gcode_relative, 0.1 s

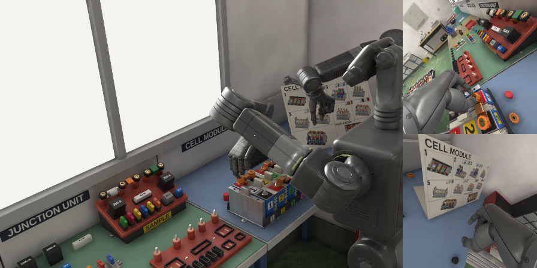R 409 -330 1053, 0 0 -100, 5 -100 0, 21, tips 15 22 124, 15 72 126, 6 44 74, -10 41 66, -22 39 59. L 445 89 992, 0 0 -100, 3 -100 0, 1, tips 15 -35 124, 16 -58 126, 7 -44 74, -10 -40 66, -22 -39 59. Base. Camera -412 1020 1724, 68 -61 -41, -69 -72 -8

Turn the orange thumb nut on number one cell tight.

T1 G91 G1 X0.0 Y0.0 Z0.0 A0.0 B0.0 C0.0 S20.6
T2 G91 G1 X0.0 Y0.3 Z-2.2 A0.0 B0.0 C-5.7 S0.9
